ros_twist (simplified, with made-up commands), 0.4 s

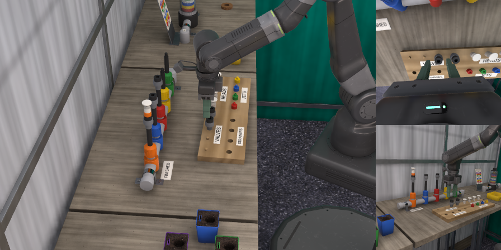R 462 253 97, 0 0 -100, 45 -89 0, 40. Base. Camera -189 1369 1063, 43 -66 -62, -84 -53 -1

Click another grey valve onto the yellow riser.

twist: {linear: {x: -0.017, y: -0.008, z: -0.023}, angular: {x: 0.00, y: 0.00, z: 0.00}}
gripper: {position: 0.040}
cmd_vel: {linear: {x: 0.000, y: 0.000}, angular: {z: 0.000}}
